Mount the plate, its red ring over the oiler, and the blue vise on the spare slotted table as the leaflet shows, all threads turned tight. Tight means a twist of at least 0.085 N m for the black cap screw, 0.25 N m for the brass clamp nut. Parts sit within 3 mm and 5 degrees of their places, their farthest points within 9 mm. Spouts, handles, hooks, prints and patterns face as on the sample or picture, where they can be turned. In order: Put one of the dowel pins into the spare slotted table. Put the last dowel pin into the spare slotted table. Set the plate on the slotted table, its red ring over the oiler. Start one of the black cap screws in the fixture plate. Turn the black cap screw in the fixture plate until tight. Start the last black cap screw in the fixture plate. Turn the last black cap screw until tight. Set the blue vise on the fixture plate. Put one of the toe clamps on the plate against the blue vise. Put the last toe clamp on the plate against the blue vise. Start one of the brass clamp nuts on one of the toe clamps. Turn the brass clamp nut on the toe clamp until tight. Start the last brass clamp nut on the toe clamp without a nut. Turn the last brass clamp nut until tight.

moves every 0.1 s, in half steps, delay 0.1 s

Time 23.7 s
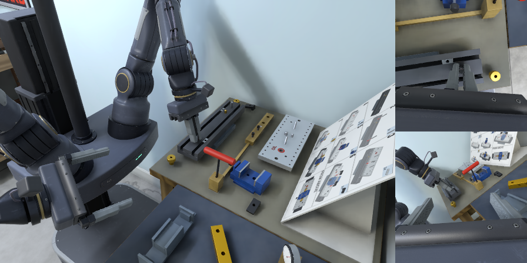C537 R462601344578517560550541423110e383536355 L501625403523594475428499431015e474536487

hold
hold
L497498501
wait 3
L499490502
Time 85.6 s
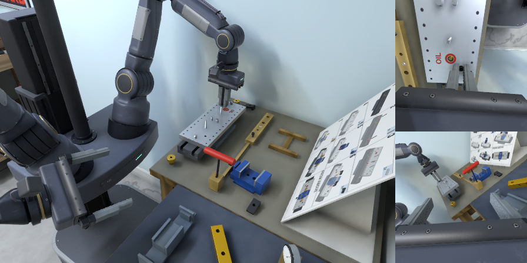C537 R462601344578517560550541423110e383536355 L525623450499600501419499558009e467535494

hold
L500500500
hold
hold
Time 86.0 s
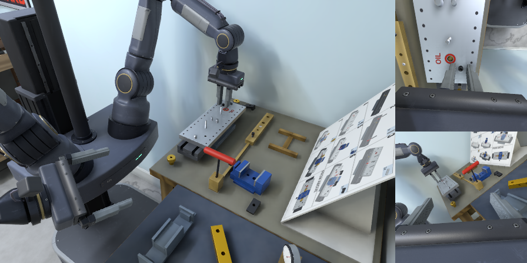C537 R462601344578517560550540423110e383536355 L524623450499600501419499558020e467535494

hold
L497490501
L500480500500496500500
L509470486500480500500
L520470471500462500503
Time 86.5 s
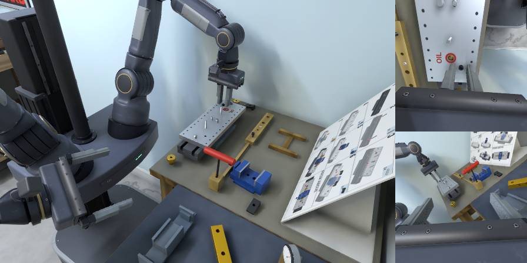C537 R462601344578517560550540423110e383536355 L525620450499600501417499556020e467535494

L535480453500440500500
L543494441499422497500
L548506434501412498500
L549510432500410500500
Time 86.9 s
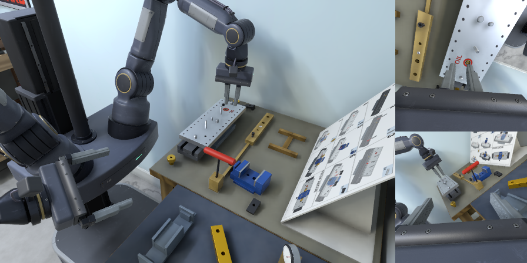C537 R462601344578517560550541423110e383536355 L531617441499600500402499522023e474536489

L548518434498410499500
L547524436499412497500
L542526445499424497500
L532526456498440499500
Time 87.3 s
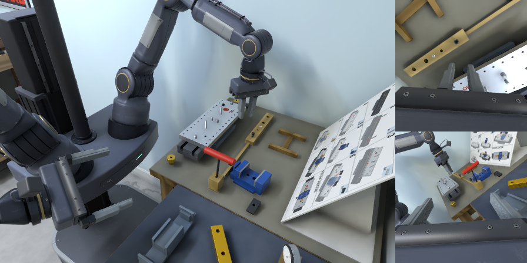C537 R462601344578517560550540423110e383536355 L542621425500600500411500454023e487541473

L520524471498460499500
L511520487500478500500
hold
L500504500
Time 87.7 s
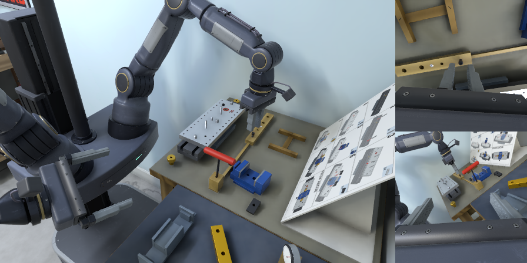C537 R462601344578517560550541423110e383536355 L547626420500600500426500432023e490544469

hold
hold
L497506501
L497516503501500498500
L499522504
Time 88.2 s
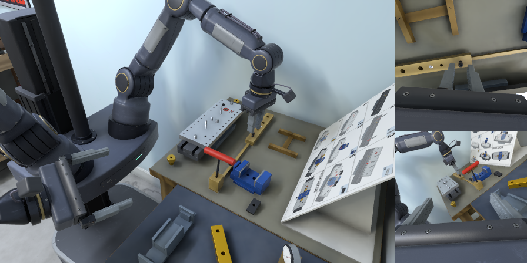C537 R462601344578517560550540423110e383536355 L547627420500600500426500433023e490544468

L499520502
hold
hold
hold
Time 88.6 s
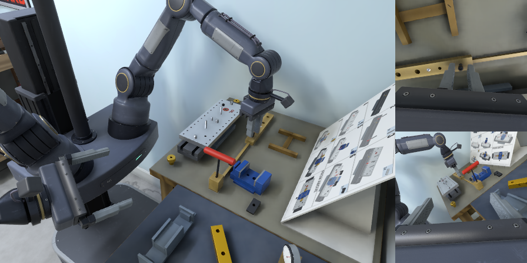C537 R462601344578517560550541423110e383536355 L547631420500600500426501433023e491544468

L499500502498500499477
hold
hold
hold
hold
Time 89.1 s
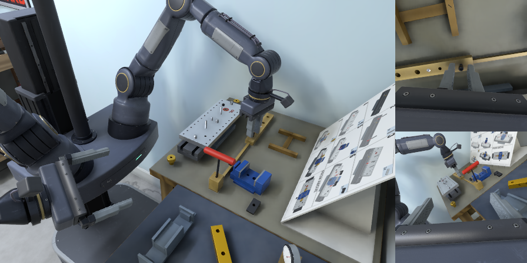C537 R462601344578517560550541423110e383536355 L547631420501600500426500433019e491544468

L497498501
hold
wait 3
L499488502
L499478502
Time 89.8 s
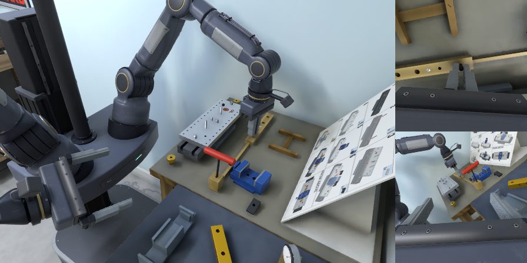C537 R462601344578517560550541423110e383536355 L546631420501600500426500433008e491544468

L500466500
L496460499500496500500
L481456494500480500500
L461454489502460501500
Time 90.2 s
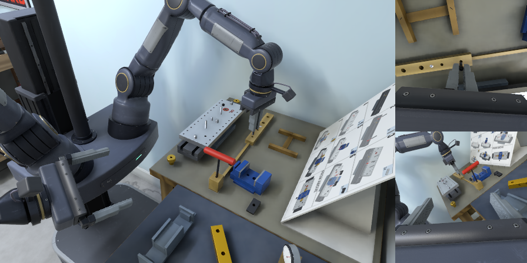C537 R462601344578517560550541423110e383536355 L546624420501600500428500431008e488542469

L439456479502436501500
L422464474500418500500
L413470470500406500500
L411476470500402500500
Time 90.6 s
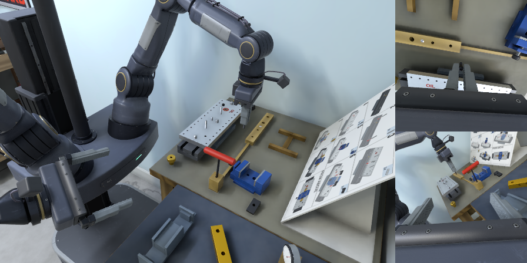C537 R462601344578517560550541423110e383536355 L533616415501600500469501405008e479537470

L413484470500404500500
L417490470500406500500
L424496474498416499500
L438504479498430499500
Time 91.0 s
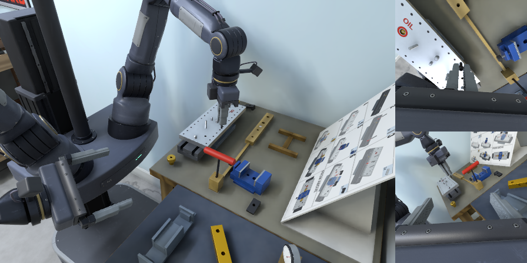C537 R462601344578517560550541423110e383536355 L516613408501600501535501406008e471534470

L458510488499452502500
L475512492499470502500
L490510499500486500500
hold
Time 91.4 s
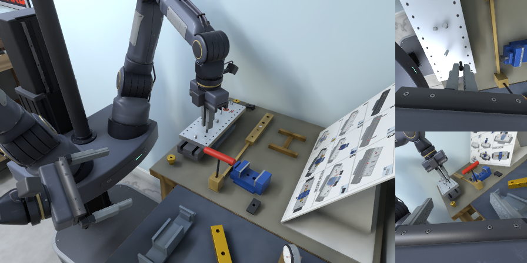C537 R462601344578517560550541423110e383536355 L508615406500600501562501421008e469533470

hold
L499498502
hold
L500502500
L500506500
L499508502
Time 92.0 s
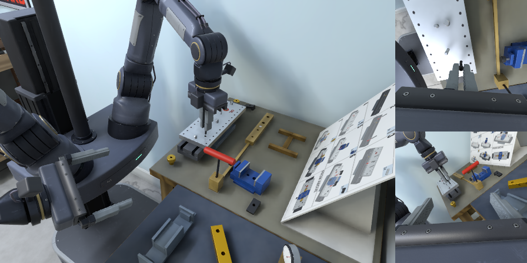C537 R462601344578517560550541423110e383536355 L508616406500600501562501422008e470533469

L499508502
L499510502498500499500
L499510502
L499508504
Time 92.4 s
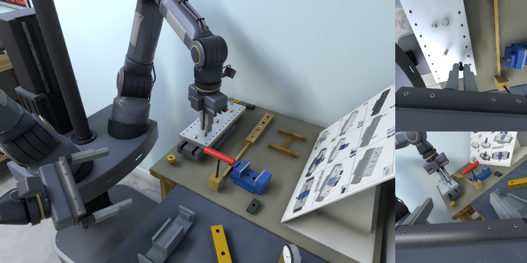C537 R462601344578517560550541423110e383536355 L508618406501600501562500422008e470534469

L499508502
L499510502
L499510502
L497510501
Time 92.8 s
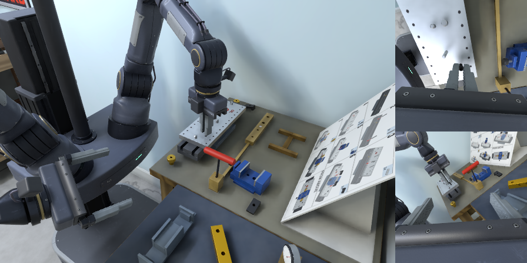C537 R462601344578517560550541423110e383536355 L508620406501600500562500422008e470534469

L497508501
L499508502
L499508502
L499498502
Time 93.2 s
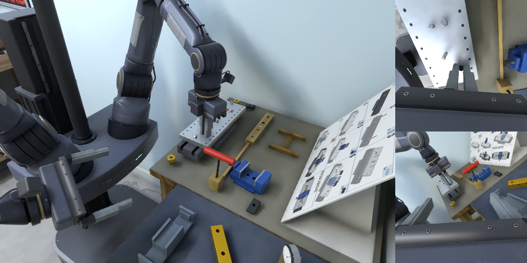C537 R462601344578517560550540423110e383536355 L508622406501600500562500422008e470534468

hold
hold
hold
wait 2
L499498502500514500500
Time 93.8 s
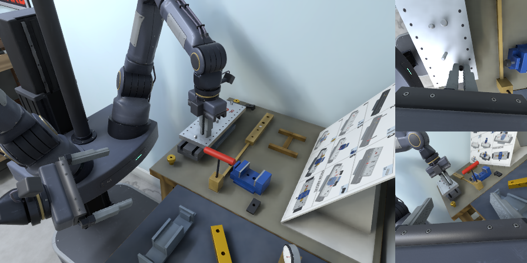C537 R462601344578517560550541423110e383536355 L508622406501600500562500422008e470534468

L499498502500534500500
L499498502500568500500
L500500500502596501500
L500500500502612501500
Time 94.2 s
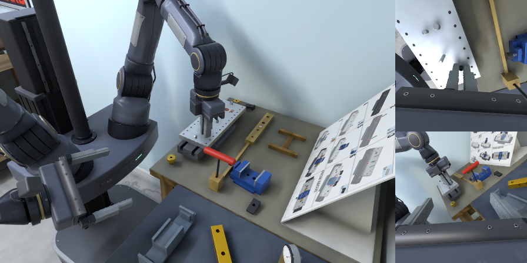C537 R462601344578517560550541423110e383536355 L508622406501600500533500405008e472534469

L500500500502616501500
L500498500500618500500
L500498500500618500500
L500498500500618500500
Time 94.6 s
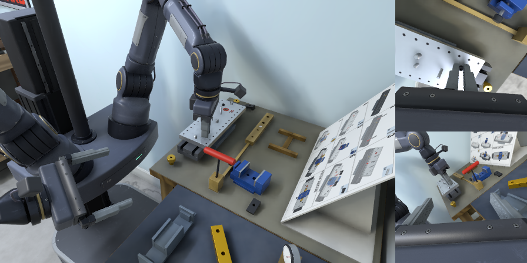C537 R462601344578517560550541423110e383536355 L508622406501600501453501412008e475535471

L500498500500616500500
L500498500500616500500
L500498500502614501500
L498498499502618501500
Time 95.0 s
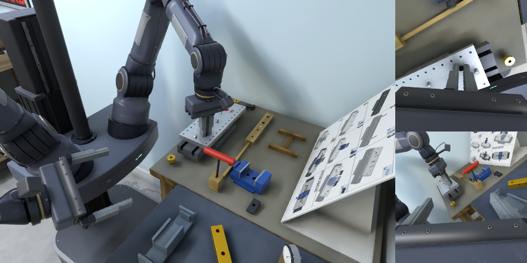C537 R462601344578517560550541423110e383536355 L508622406501600500403501475008e477536473

L498498499500618500500
L498498499500618500500
L498498499500618500500
L498498499499616502500
